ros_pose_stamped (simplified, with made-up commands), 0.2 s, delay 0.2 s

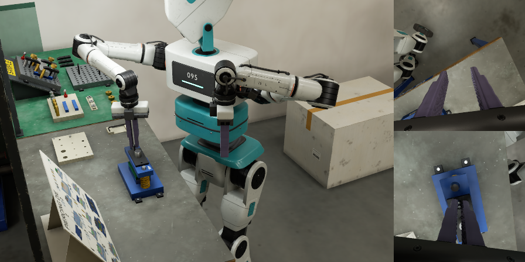R 350 -121 995, -1 2 -100, -63 78 2, 8. L 350 299 1136, 0 0 -100, 78 62 0, 44. Base. Camera 1433 1108 1994, -66 -56 -51, -64 77 -2
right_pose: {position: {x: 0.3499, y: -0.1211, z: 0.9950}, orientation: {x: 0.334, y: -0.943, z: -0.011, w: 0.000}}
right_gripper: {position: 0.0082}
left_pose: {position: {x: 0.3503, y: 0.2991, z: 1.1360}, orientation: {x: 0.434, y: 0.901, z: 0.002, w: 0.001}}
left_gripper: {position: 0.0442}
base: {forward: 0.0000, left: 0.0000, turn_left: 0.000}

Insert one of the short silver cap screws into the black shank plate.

right_pose: {position: {x: 0.3491, y: -0.1217, z: 0.9895}, orientation: {x: 0.333, y: -0.943, z: -0.011, w: 0.000}}
right_gripper: {position: 0.0001}
left_pose: {position: {x: 0.3504, y: 0.2994, z: 1.1360}, orientation: {x: 0.434, y: 0.901, z: 0.002, w: 0.002}}
base: {forward: -0.0001, left: 0.0000, turn_left: 0.000}
